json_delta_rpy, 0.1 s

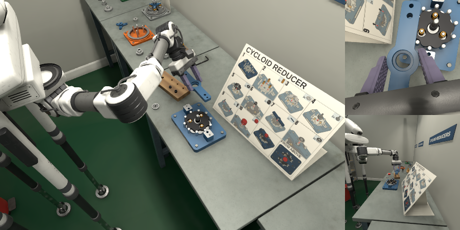R 743 -106 145, 23 -50 -84, -91 -42 0, 50. Base. Camera 411 -754 846, 21 60 -77, 90 -42 -9

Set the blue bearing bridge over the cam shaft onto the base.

{"arm": {"position": {"x": -8.8, "y": -21.2, "z": -1.8}, "grip": 0.36}}
